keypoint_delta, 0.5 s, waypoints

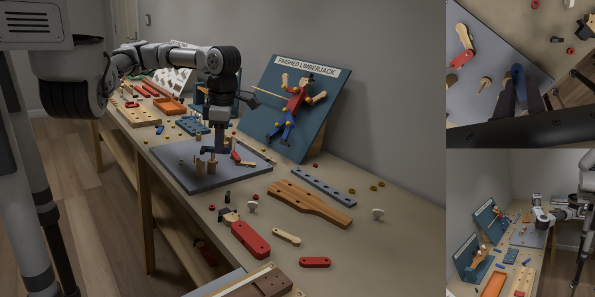R 7 325 700, 0 100 0, -10 0 -100, 17. Base. Camera 440, 2 43 90, 100 -5 0

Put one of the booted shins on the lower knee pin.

R500500500498500483501500516 B459543584
